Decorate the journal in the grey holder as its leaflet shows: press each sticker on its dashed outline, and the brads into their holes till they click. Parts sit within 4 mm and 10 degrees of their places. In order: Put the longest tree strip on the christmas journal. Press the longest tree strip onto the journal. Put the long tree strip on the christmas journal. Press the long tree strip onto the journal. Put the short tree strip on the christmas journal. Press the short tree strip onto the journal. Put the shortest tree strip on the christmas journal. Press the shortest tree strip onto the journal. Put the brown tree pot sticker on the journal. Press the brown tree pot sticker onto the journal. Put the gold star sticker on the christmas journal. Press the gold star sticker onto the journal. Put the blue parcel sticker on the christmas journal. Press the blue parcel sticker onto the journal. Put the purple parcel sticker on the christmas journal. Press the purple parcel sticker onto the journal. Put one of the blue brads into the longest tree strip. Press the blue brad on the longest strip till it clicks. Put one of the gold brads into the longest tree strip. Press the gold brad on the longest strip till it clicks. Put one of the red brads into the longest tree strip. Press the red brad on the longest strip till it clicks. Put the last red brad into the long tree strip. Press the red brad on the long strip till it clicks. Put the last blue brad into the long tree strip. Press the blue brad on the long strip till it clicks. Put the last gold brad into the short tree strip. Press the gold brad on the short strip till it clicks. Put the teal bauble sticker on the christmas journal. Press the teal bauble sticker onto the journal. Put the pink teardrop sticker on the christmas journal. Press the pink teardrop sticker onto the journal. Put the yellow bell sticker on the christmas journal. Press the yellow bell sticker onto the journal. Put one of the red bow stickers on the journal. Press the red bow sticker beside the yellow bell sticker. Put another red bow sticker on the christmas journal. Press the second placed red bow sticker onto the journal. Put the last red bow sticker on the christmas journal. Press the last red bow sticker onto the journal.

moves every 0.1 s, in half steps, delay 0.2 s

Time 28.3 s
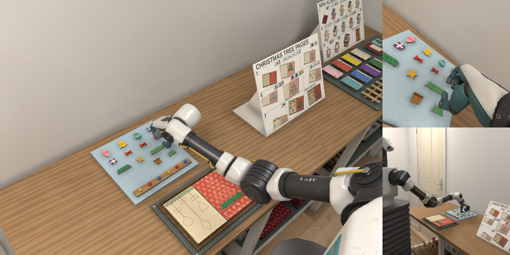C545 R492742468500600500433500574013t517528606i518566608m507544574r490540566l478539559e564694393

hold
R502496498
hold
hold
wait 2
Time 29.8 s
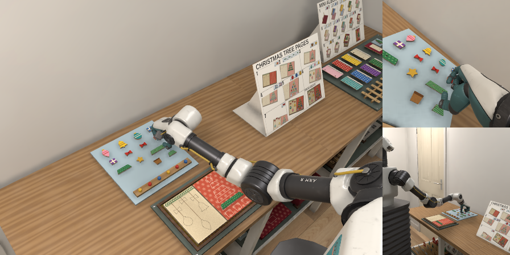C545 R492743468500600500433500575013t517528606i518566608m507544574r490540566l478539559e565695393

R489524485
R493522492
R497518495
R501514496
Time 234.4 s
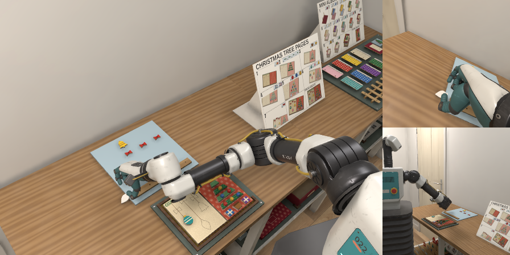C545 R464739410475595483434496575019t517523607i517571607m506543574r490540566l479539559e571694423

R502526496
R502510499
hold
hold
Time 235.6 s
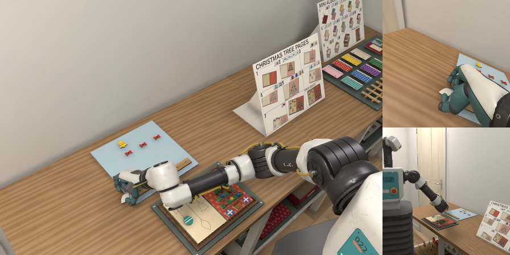C545 R464746410474595483435495575019t517523607i517571607m506543574r490540566l479539559e573699418

R504504502499500498500
R509512506496500498500
R509520506
R506520501
R502518499
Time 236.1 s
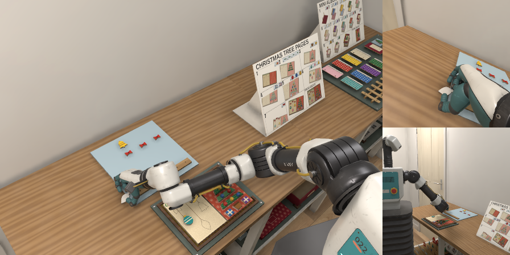C545 R465748411475595482435497576019t517523607i517571607m506543574r490540566l479539559e573699418

R501512497
R499506498
R502502499
R502502499
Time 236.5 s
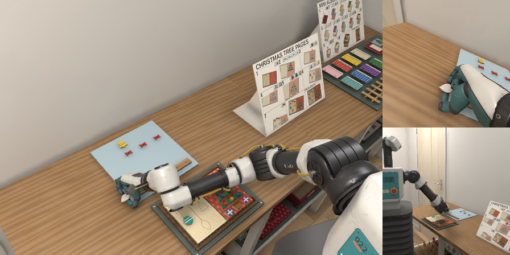C545 R465752411475595482434497575019t517523607i517571607m507543574r490540566l479539559e574701416

hold
Rt501505500i501495500
hold
Ri501495501
Rt499498499i500495500
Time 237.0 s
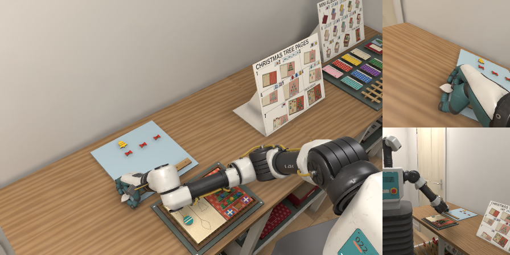C545 R465752411474595482434497575015t517526607i517568607m507543574r490540566l479539559e574701416

Ri500495500
Rt500498500i501495500
Ri500499500
Rt500503499i500498498m500501499r500501499l500501499
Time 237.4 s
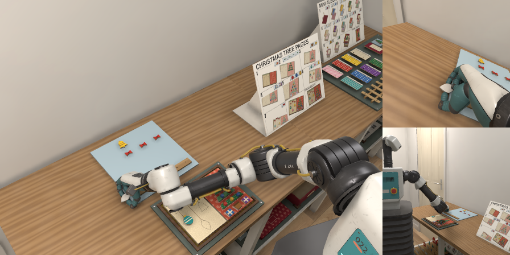C545 R465752411474595482434497575013t517525606i518563608m507543574r490540566l479539559e574701416

Rt500503499m500500497r500500497l501500497
Rt500504499i500497499m500500497r500500497l501500497
Rm500500497r500500497l501500497
Rm500500497r500500497
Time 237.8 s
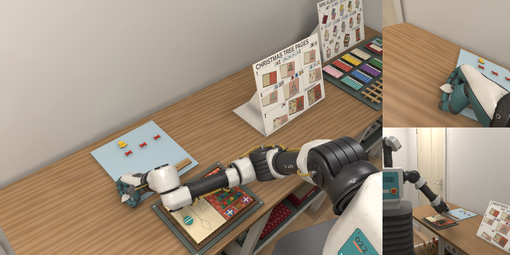C545 R465752411475595482434497575012t517526606i518561607m507544572r490540564l479539558e574701416

Rm500500497r500501498l500501498
Rm500500497r500501498
Rt499500500i501498499m500500499r500500499
Rt500499500i500500499m500500502r500499501l500499501
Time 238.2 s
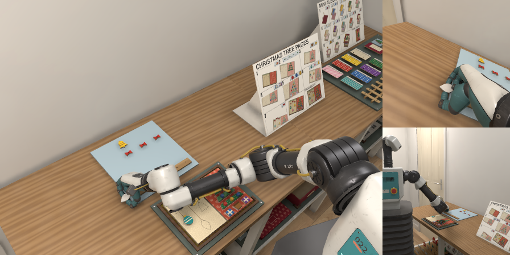C545 R465752411475595482434497575010t518528606i518562608m507544568r490541560l479540555e574701416

Rt500497500i500502500
Rt499495501i499504500r500500501
Rt499493501i499509500m500500502r500500502l501500501
Rt499493501m500500503l500500502
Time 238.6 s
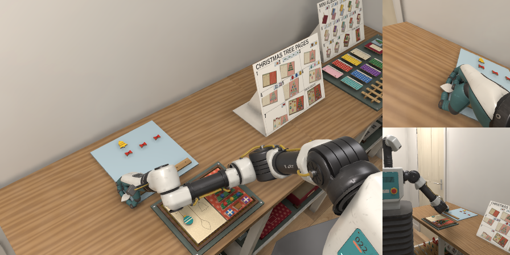C545 R465752411475595482434497575013t518526606i518563608m507544569r490540561l479539555e574701416

Ri500504500m500500504r500500502l500500503
Rt499497500r500500502
R501494497r500500502
R499488498t499500500m499500503r500500502l500500501
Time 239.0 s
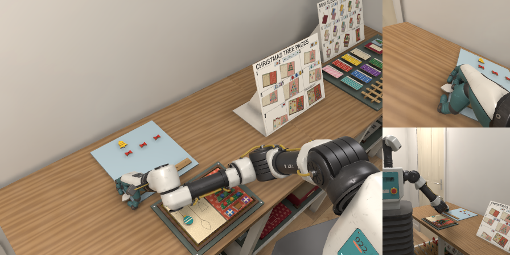C545 R465752411475595482434497575023t517519607i517571608m507544572r490540563l479539558e574701416

R499476498t500504500m499500503
R499462498
R501454497
R501452497t501502500
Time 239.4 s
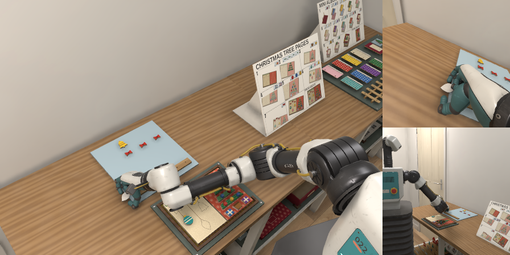C545 R465749411475595482435497576022t516520607i517571608m506544575r490540565l478539559e574699419

R501458497
R502470499
R502482499m501500499
hold
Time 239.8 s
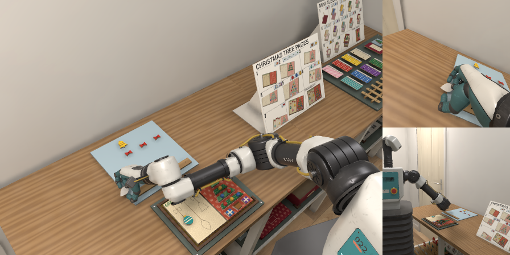C545 R465741411474595482434497575019t517523607i517571608m506544576r490540566l478539559e572693424

R499494498
hold
hold
hold
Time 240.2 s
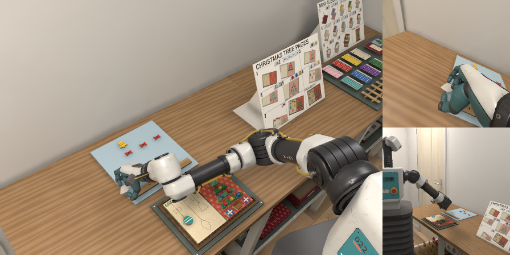C545 R465740411475595482434497576019t517523607i517571608m507544575r490540566l478539559e572692425

hold
Rt500498504i499504506
Rt500489513i497514514
Rt502477516i498526515
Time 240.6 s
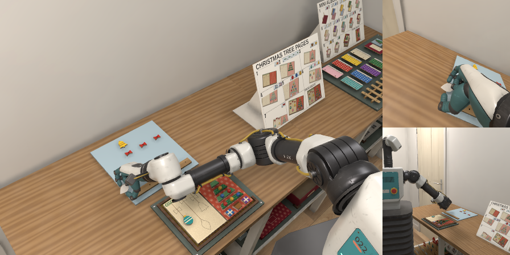C545 R465740411475595482434497575019t517523607i517571608m507544575r490540566l478539559e572692425

Rt498470511i499528508
Rt499477503i501517501
Rt498489499i501506499
Rt499496499
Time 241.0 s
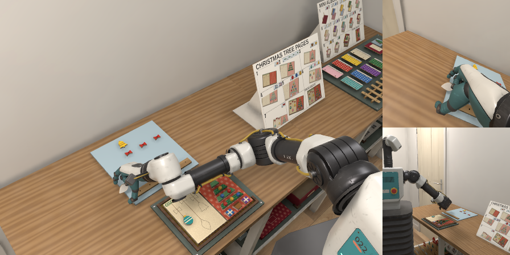C545 R465740411475595482434497575063t517495624i514603624m507544575r490540566l478539559e572692425

Ri500503499m499500500
hold
hold
Rm500500499
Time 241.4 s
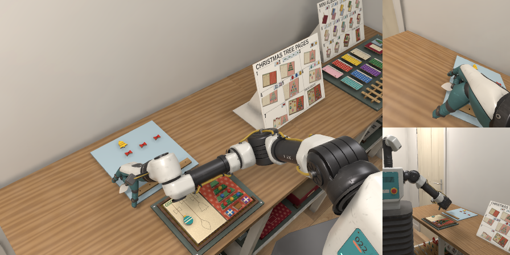C545 R465740411475595482434497575070t515488623i515603625m506544575r490540566l478539559e572692425

R501498497t500516501i500488501
R501498497501500497500
Rt500514500i500487500
R501498497t500512500i500489500m500500501
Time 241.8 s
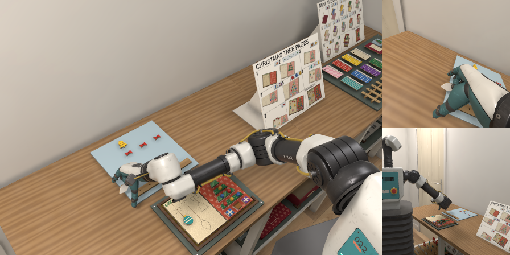C545 R465740411475595482434497575065t515492624i515601625m506544574r490540566l478539559e572692425

R501500497502498499500t500515500i500488500
R501500497501498497500t500515500i500488500
Rt500511500i500488500
R501498497501500497500t500501500i500497500m500500499
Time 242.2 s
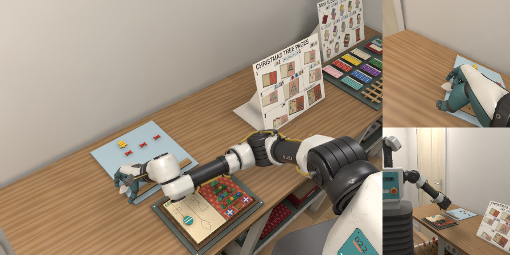C545 R465740411476595482434498575032t515515624i515581625m506544575r490540566l478539559e572693424

R500498496t500503499i500495499m500500497r500501498l501501498
R500500496501500497500t500504499i500495499r500500497
Rm500500497r500500497l501500497
R501500497501500497500t500503500i500497500m500500497r500500497l500500498
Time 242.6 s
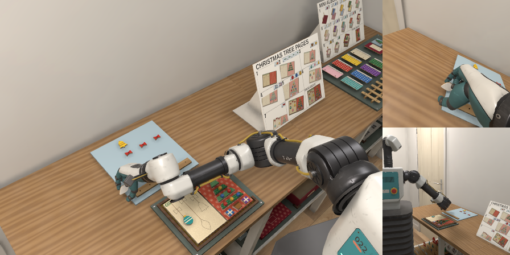C545 R465740411478596482434499575021t515522624i515572625m506544573r490540564l479539558e571694423

R501500497501500497500t500503500i500497500m500500497l500500498
R500500496501500497500t500503500i500497500m500500497r500501498l500501498
Rt499497501i499502501m500500505r500500504l500499504
R501498497502500499500m500500507
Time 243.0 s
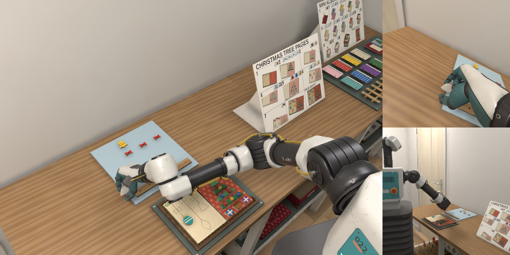C545 R465741411480596482434500575015t516526624i516568625m506544569r490540561l479540555e571694422

Rm500501507
Rt500499500m500501504r500500502
hold
hold
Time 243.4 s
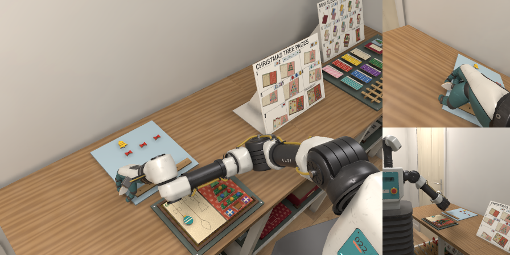C545 R465741411481597483434500575019t515523624i515571626m506543575r491540565l479539559e570695421

hold
Rm500500499
R498498497502500499500
R491498494503500498500m500500499
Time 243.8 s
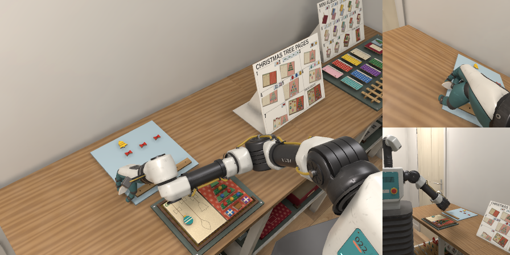C545 R465741411481597483434500575019t515523624i515571626m506544577r491540566l479539559e570695421

R485498488506500499500m500500499
R480500482511500498500m500500499
R476504480511502498500m500500499
R476510480510502496500
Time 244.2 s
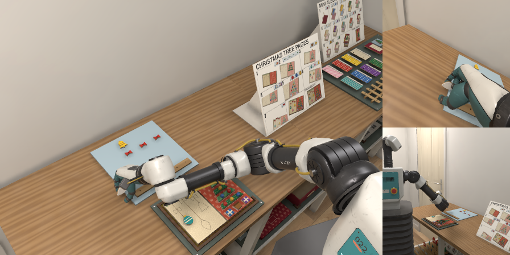C545 R464741410481597485434499575019t515523624i515571626m506544575r491540566l479539559e569698418

R482514483508502497500m500500499
R490516487506500499500
R496516493
R499514498m500499500
